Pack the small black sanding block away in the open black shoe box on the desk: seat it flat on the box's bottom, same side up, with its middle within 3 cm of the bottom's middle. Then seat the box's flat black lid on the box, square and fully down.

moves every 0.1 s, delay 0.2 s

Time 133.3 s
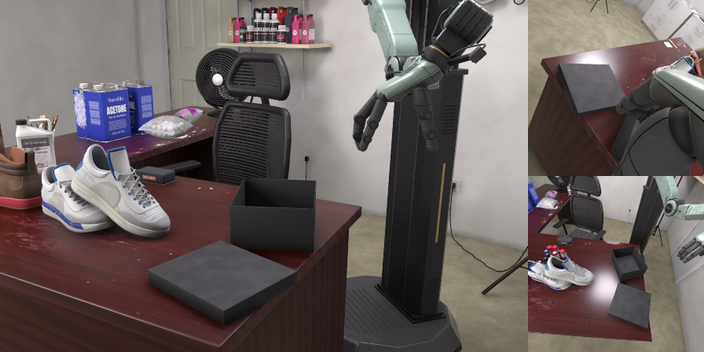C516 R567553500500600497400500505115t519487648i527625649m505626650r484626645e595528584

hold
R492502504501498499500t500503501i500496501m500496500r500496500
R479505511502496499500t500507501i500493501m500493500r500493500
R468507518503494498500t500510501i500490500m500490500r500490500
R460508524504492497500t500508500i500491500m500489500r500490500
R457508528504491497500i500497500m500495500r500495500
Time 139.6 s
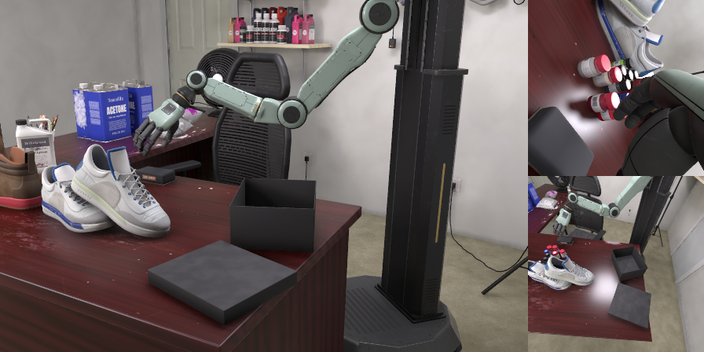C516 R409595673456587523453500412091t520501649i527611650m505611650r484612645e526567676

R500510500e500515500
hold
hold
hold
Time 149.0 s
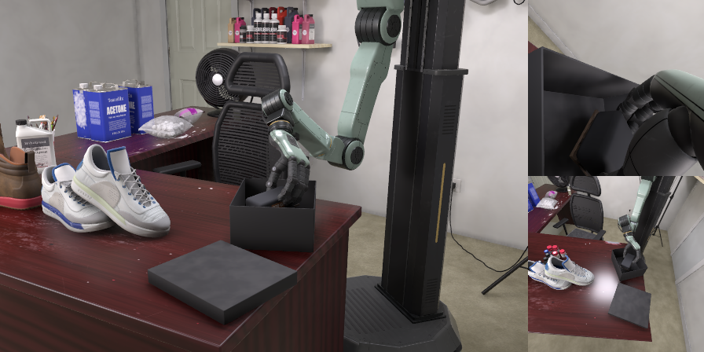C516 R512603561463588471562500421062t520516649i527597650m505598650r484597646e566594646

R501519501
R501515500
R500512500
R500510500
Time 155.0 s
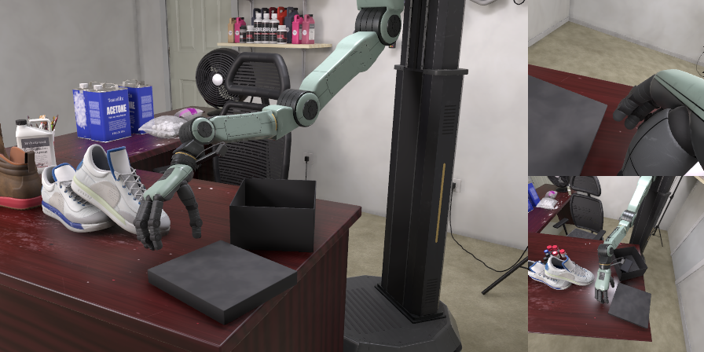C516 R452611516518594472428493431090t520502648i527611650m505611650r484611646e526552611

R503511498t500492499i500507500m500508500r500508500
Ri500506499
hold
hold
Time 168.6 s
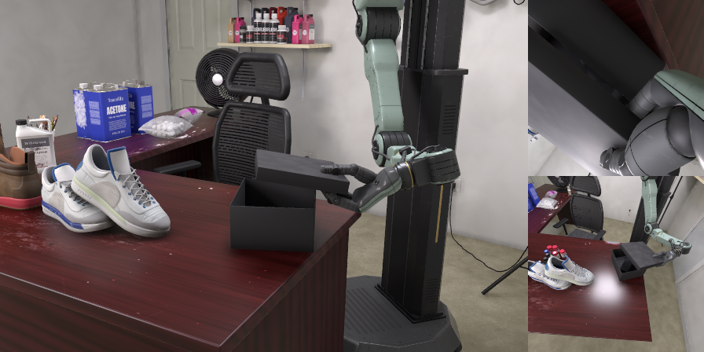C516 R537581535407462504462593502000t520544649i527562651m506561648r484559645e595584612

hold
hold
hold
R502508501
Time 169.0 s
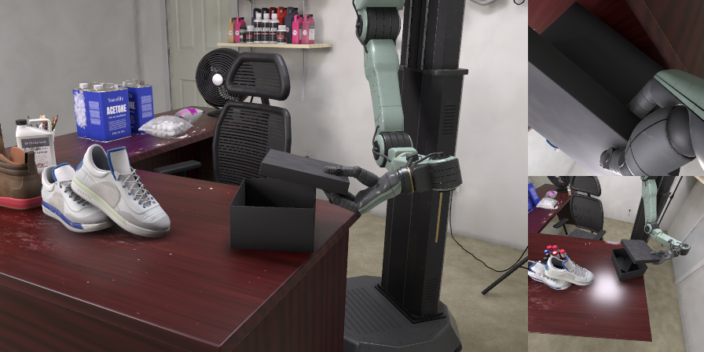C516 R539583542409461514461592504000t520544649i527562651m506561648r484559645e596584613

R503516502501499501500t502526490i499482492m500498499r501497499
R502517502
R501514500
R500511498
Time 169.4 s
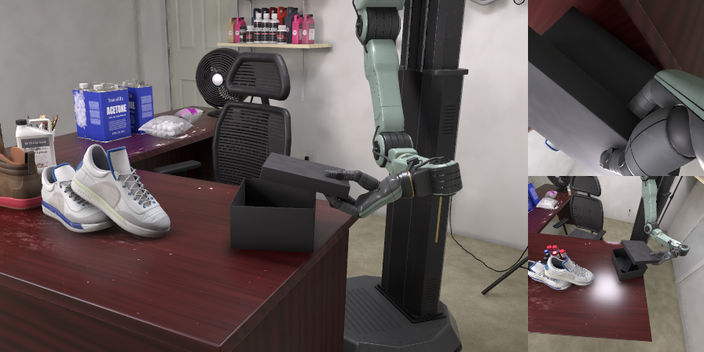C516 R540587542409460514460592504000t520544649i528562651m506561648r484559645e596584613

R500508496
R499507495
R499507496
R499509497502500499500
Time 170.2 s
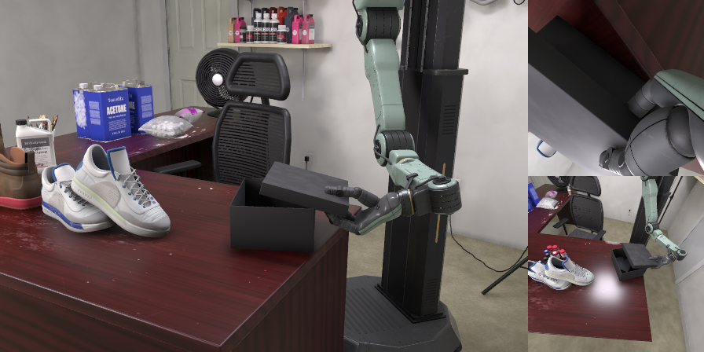C516 R540596540409460513460591507000t521543649i530562650m506561648r485559645e596582610

R499509500505501499500
R500506500
hold
hold
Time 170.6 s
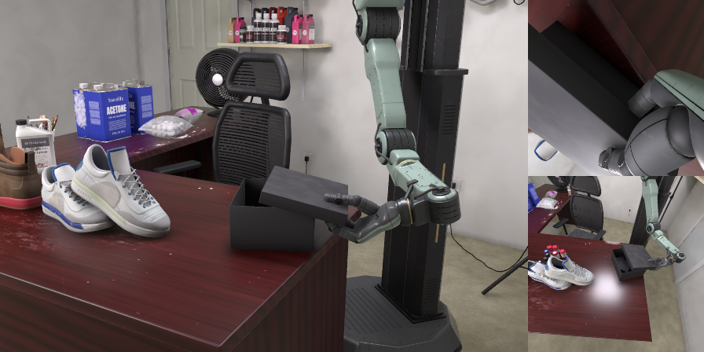C516 R540600539409460512461591513000t521543649i530562650m506561648r485558645e596580607

R501501500500500499500t500521493i496486494m500499500
R501501500499500498500t500507498i498495498r500499500
R502502499499500497500t500499500i501500500m500501500r500501500
R502502499500500496500i502501500
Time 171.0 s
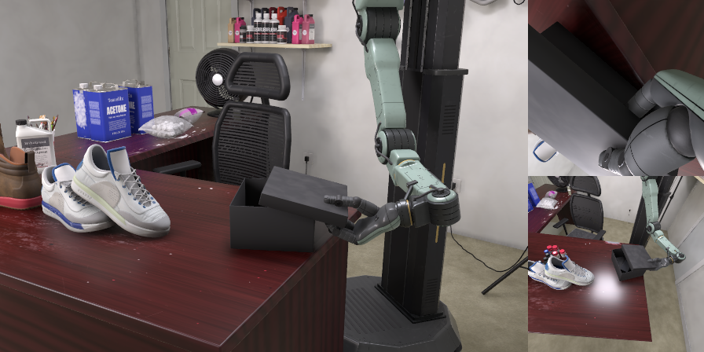C516 R540601539409460512462591514000t521543649i529562650m506561648r485558645e596580607

R502502499500500496500i501501500m500502500r500502500
Rt500501499i500502500m500502500
R502501500499501497500t500500499i501503500m500503500r500504500
R502502500499501496500t499496499i500507499m500508501r500509500
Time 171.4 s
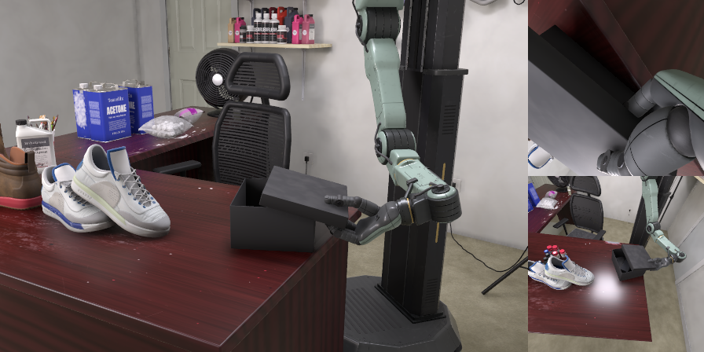C516 R540602539407465511466593514004t522539650i530563650m506562648r485559645e596581608

R502502500500500496500t498493499i499515501m500512501r500515501
R502502500500500497500t498490499i498514500m500513501r499517501
R502501500499500497500t498489499i498513500m499513501r500511500
R503501499499500496500t499490500i498510499m499512500r500510500
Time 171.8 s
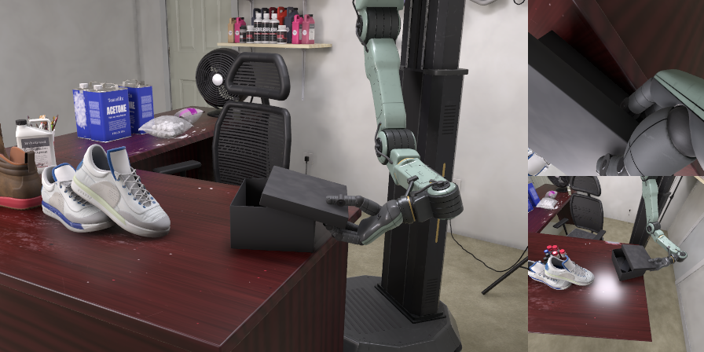C516 R541603539406469512470595513012t521536649i530568650m506568649r485565645e596581608

R503502500500500496500t500491500i499511500m499512500r500511500
R502502500500500496500t500491501i499511500m500512500r500512500
R502502500499500496500t500492500i500509500m500510500r500512500
R504502500499500496500t500496500r500508500
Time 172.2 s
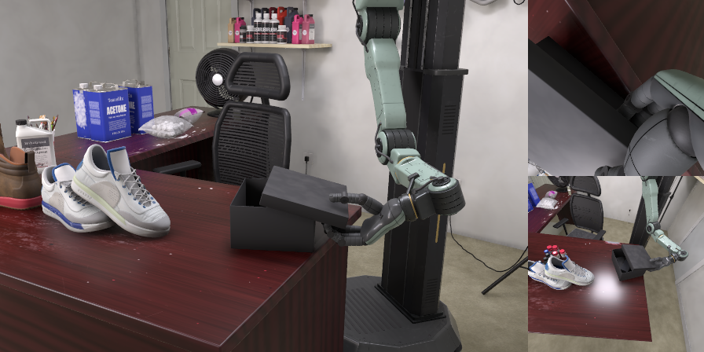C516 R542604539404475512476596512044t519523648i528586650m505586649r484584646e596581608

R509502499500500495500
R514502498499500494500
R517502498499501493500
R518502498499501493500
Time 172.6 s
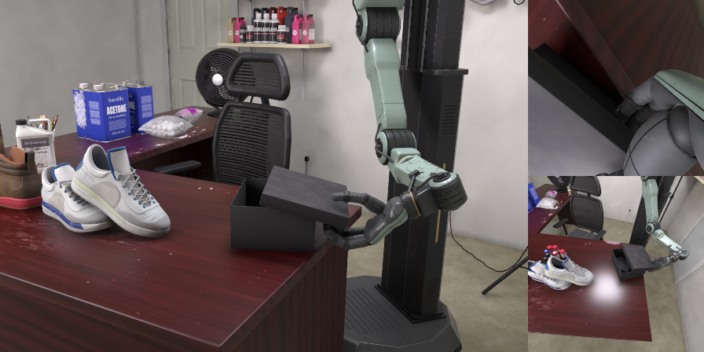C516 R544605539402482512483598512060t519516648i528595650m505596650r484596645e597581608

R516502498499500495500
R515502498
R515502498500500498500
R514502498
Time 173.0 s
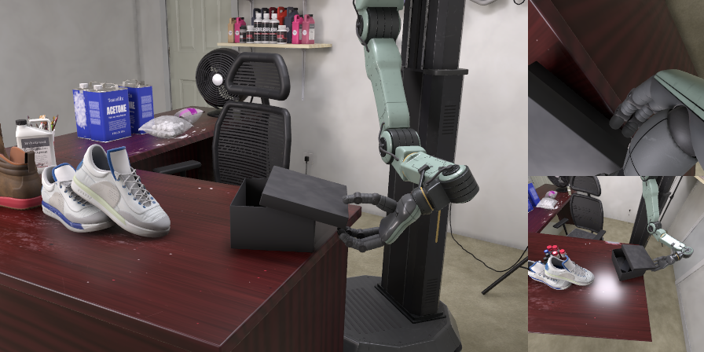C516 R552607538401491513492599510060t519516648i528595650m505596650r484596645e599580607

R509501499500500499500
R503500500
hold
hold
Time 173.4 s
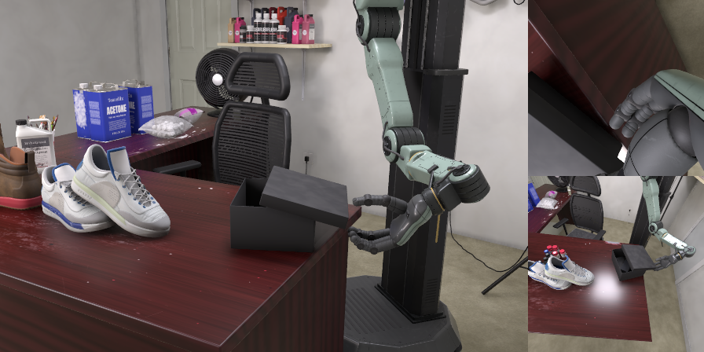C516 R558607537401493513494599510060t519516648i528595650m505596650r484596645e601579606

R502501505499496501500
R505501510497491502500
R506498517496487504500
R506493522496485505500
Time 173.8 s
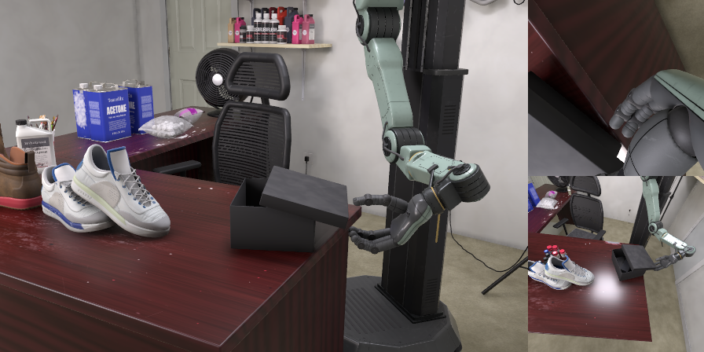C516 R558607537401493512494599510060t519516648i528595650m505596650r484596645e601580608

R505490524497485505500
R503488524497486505500
R499488520497489505500
R495489516498493504500
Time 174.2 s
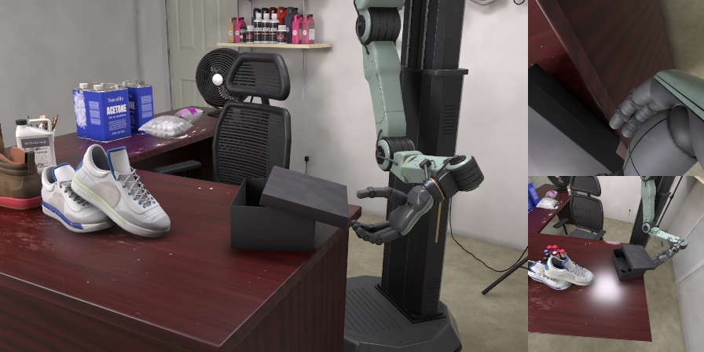C516 R560605544401489492488599502060t519516648i528595650m505596650r484596645e601591628

R488492510499497502500
R482495505
R479496504
R478496504
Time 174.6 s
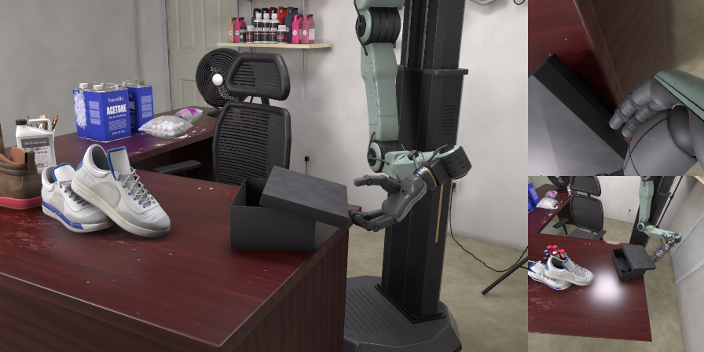C516 R559600551404483478484599496060t519516648i528595650m505596650r484596645e598596642

R478495504
R478494504
R482496504
R487497503
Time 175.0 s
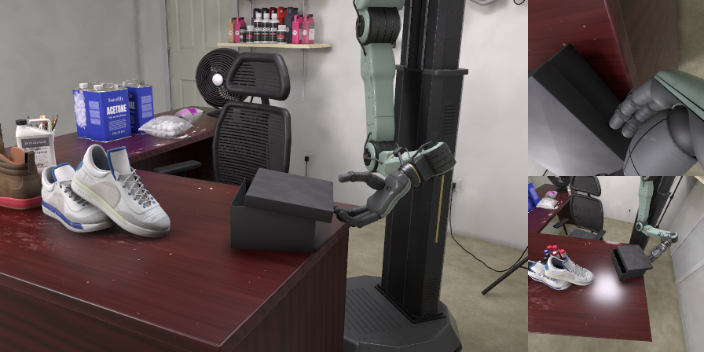C516 R548598553404483478483599496060t519516648i528595650m505596650r484596645e595597644

R490498502
R493497501
R496496500
R498495500
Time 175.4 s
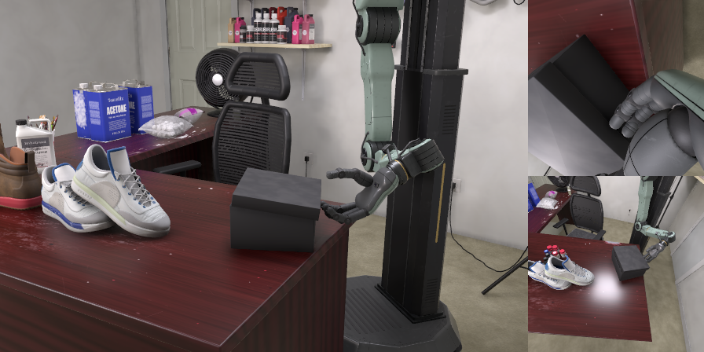C516 R542596555404483478483599496060t519516648i528595650m505596650r484596645e594597646

R498495500
R498495500
hold
Ri499499500
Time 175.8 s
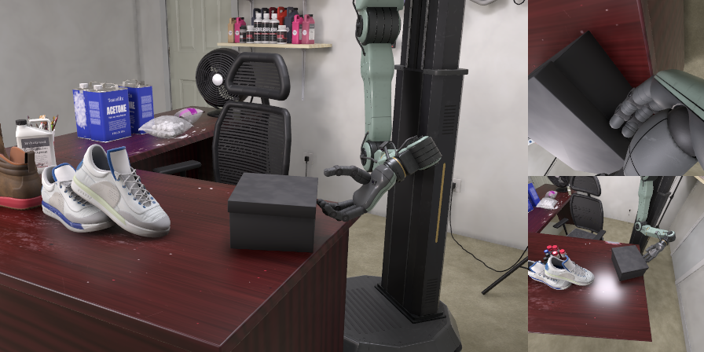C516 R541595555404483478483599496061t519516648i527596650m505596650r484596645e594597645

hold
hold
R506495499i500499500
R512488498
R509477499
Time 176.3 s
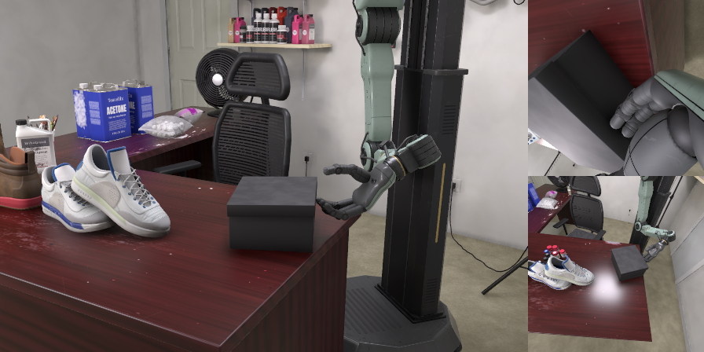C516 R540594555404483478483599496061t519516648i527596650m505596650r484596645e594597645

R502469500498501499500
R495474502494504495500
R491483503490507491500
R490490503487508490500
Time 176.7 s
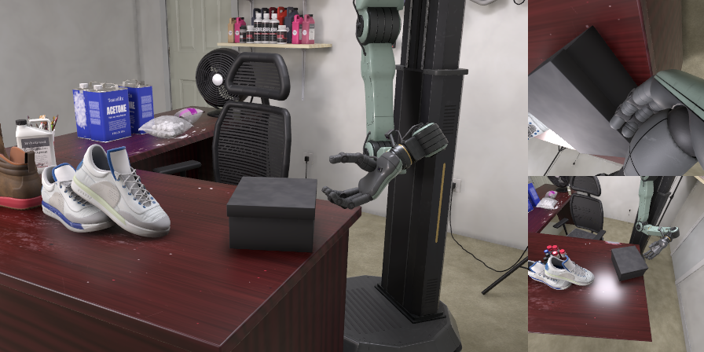C516 R544584554404483479484599495060t519516648i527595650m505596650r484596645e595596642

R490493502487508490500
R489494503487508490500
R489495503487508490500
R489496504488508490500
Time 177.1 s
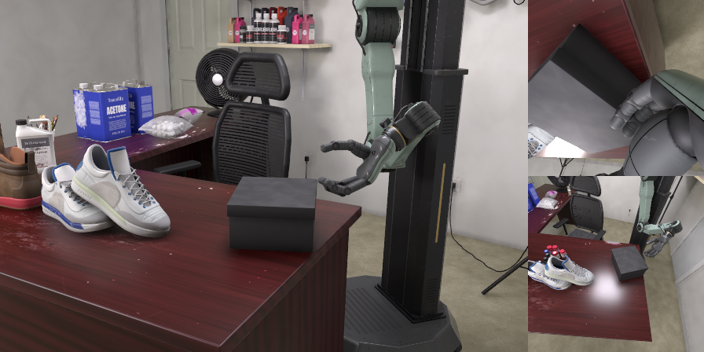C516 R539580556400495492497598479060t519516648i527595650m505596650r484596645e593595636

R489497504488507489500
R489497503487507489500
R489497504487508490500
R489498504487508490500
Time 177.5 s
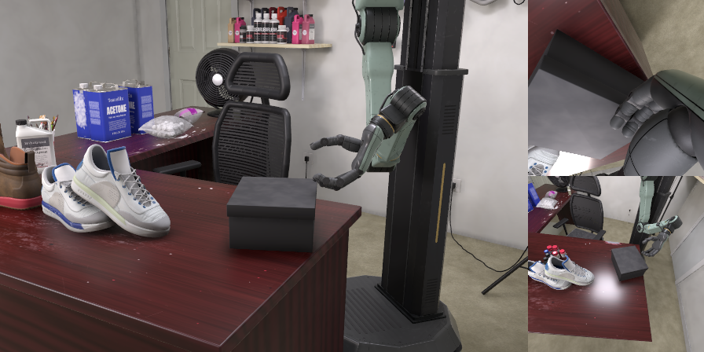C516 R535578558401511503509591460060t519516648i527595650m505596650r484596645e590594633

R488499504487508490500
R488499504487508489500
R488499504488507489500
R488499504488507490500
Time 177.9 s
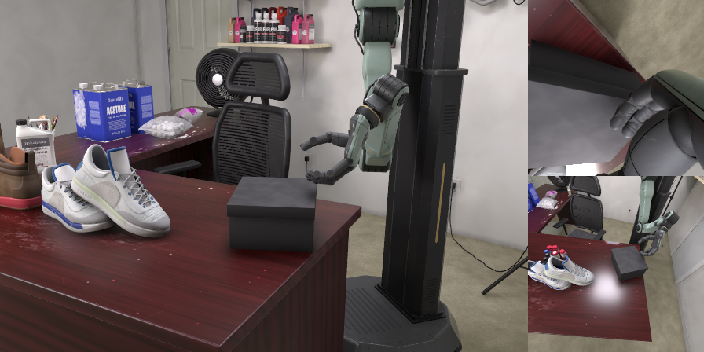C516 R530578560405528511516579441060t519516648i527595650m505596650r484596645e587593631

R489500505487508490500
R489500505487508490500
R488501505487507490500
R487501505487507490500
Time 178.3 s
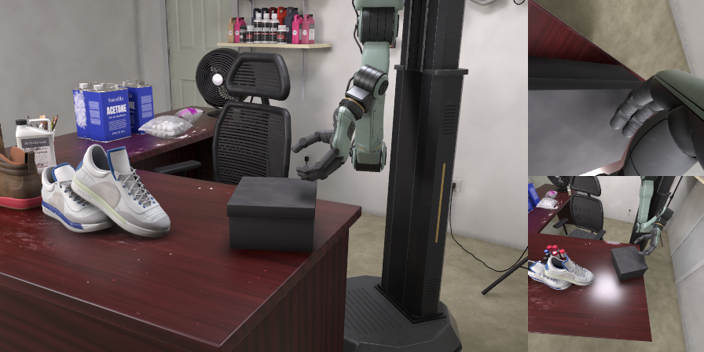C516 R525579562412546514520562425060t519516648i527595650m505596650r484596645e582592631

R488502505488508489500
R488503505488508489500
R487503506487508490500
R487504506487507490500
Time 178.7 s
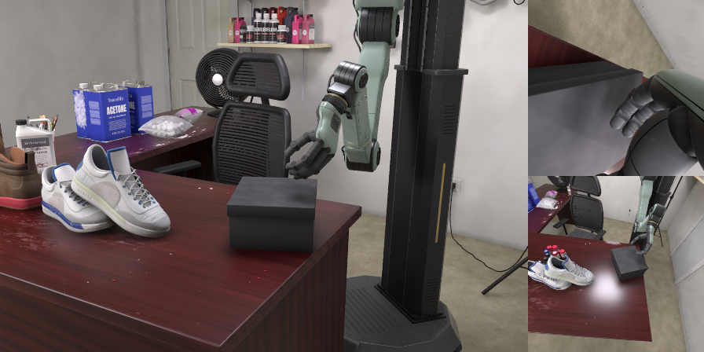C516 R520580564423562514519543412060t519516648i527595650m505596650r484596645e577593633

R488505506487507490500
R488506506487508490500
R488507506488508490500
R489507505489506491500
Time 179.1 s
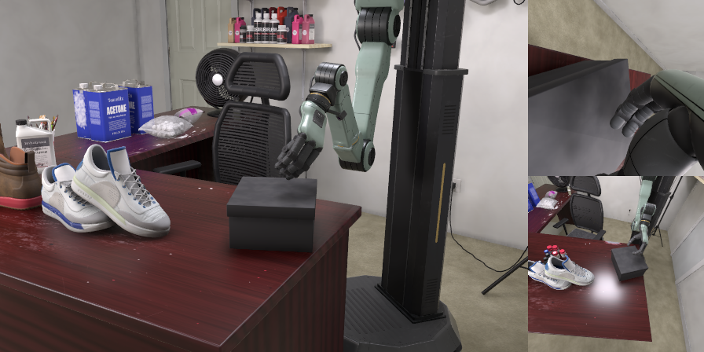C516 R515583566436576508514522403060t519516648i527595650m505596650r484596645e574594638

R491508504491505493500
R494511503494504495500
R497513502496502497500
R498512501498501499500
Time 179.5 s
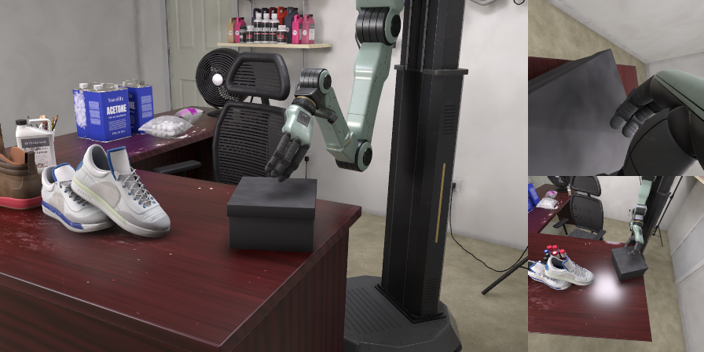C516 R511586568448585500505504400060t519516648i527595650m505596650r484596645e573595644

R499510501
R500508500
R500506500
R500504500
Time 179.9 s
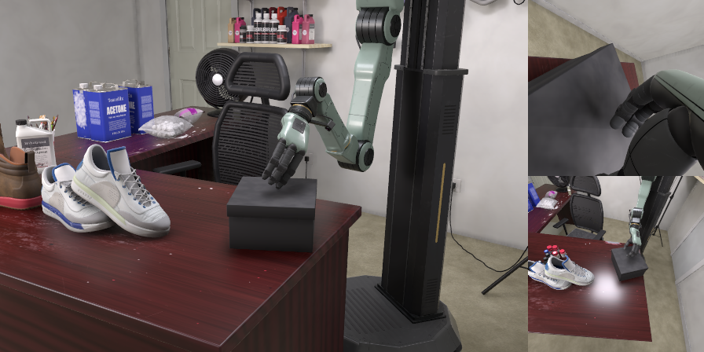C516 R510592569450587499503500400060t519516648i527595650m505596650r484596645e575596648

Ri501501500
hold
Ri502501500
R500500500t500499500i502503500m500502500r500502500
R500489500t500495500i502508500m500505500r500506500
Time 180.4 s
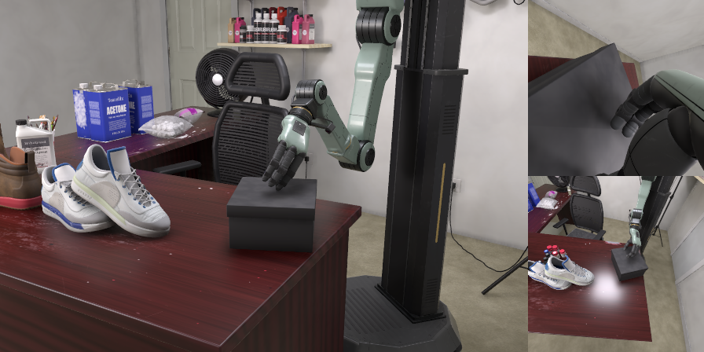C516 R510592569450586498503499400060t519516648i526595650m505596650r484596645e576597649

R499475498t500492500i502512500m500508500r500509500
R493463491t500489500i500511500m500510500r500511500
R488458486t500489500i499509500m500511500r500511500
R486458483t500489500i499509500m500511500r500511500
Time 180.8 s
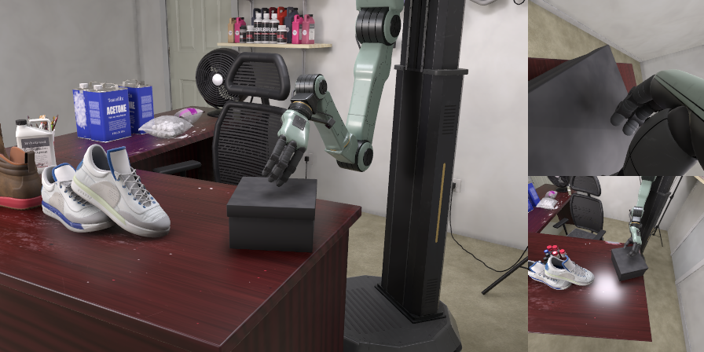C516 R510587568450586498503500400070t519512648i528602650m505600650r484601646e573595646

R487462484t500489500i499510500m500511500r500511500
R489469487t501491500i500509500m500511500r500510500
R492477491t501489499i500507500m500511500r500509500
R496488495m500508500r500507500
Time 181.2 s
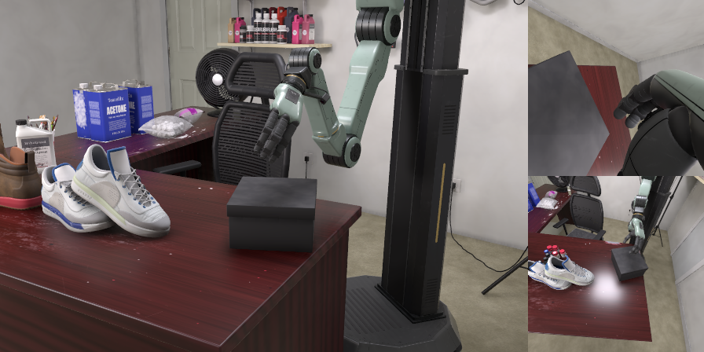C516 R505571562450587499503500400094t519500649i528613650m505613650r484614646e560587630

R499496499t500495499i500502500
R500500500i500503500
hold
hold
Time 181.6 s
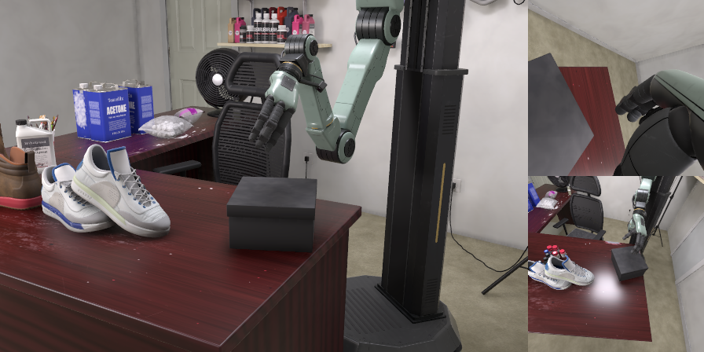C516 R502563559450587499503500400115t520487648i528623650m505625650r484626646e555583625

hold
hold
hold
hold
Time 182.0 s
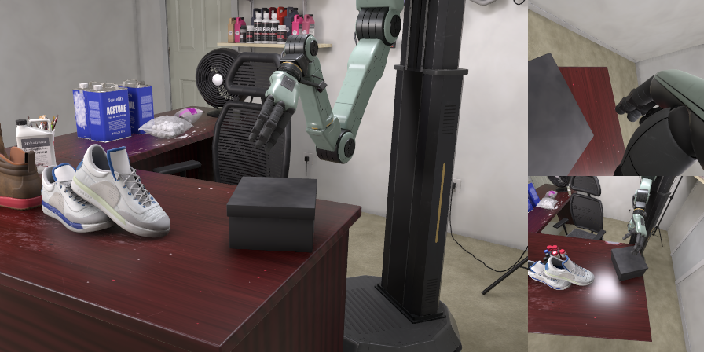C516 R502563559450587499503500400115t520487647i528624650m505626650r484626646e556583625

hold
hold
hold
hold
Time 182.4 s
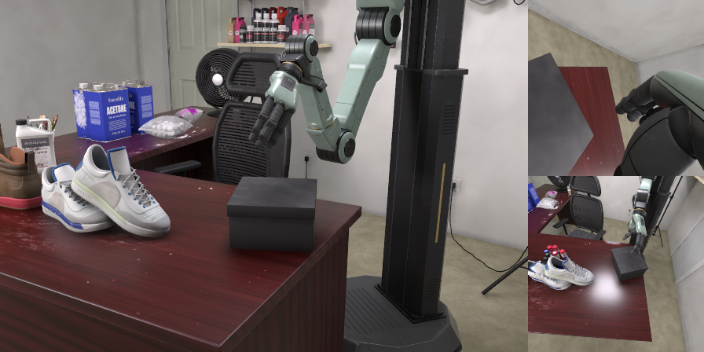C516 R502563559450587499503500400115t520487647i528624650m505626650r484626646e556583625

hold
hold
hold
hold
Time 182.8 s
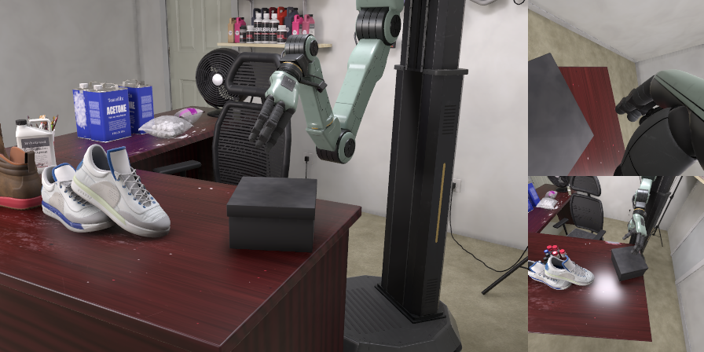C516 R502563559450587499503500400115t520487647i528624650m505626650r484626646e556583625

done
